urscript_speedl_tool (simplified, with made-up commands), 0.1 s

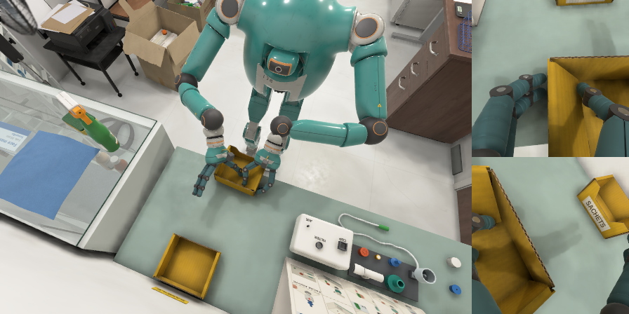R -46 748 256, 11 65 -75, -71 -47 -52, 126, tips 0 -100 127, 12 101 130, -12 102 129. L 80 767 259, -31 68 -66, -89 4 46, 42, tips 0 46 145, 12 -14 147, -12 -13 147. Base. Camera 1651, 1 90 44, 100 -1 0

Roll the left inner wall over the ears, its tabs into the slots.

right: speedl(in_tool([0.000, 0.000, 0.000, 0.00, 0.00, 0.00]), a=5)
right: rq_move(0)
right: set_thumb([0.000, 0.000, 0.000])
right: set_index([0.000, 0.000, 0.000])
right: set_middle([0.000, 0.000, 0.000])
left: speedl(in_tool([0.001, -0.008, 0.003, 0.02, -0.03, -0.27]), a=5)
left: rq_move(205)
left: set_thumb([0.000, 0.000, 0.000])
left: set_index([0.000, 0.017, -0.005])
left: set_middle([0.000, 0.017, -0.005])
set_base([0.000, 0.000, 0.00])
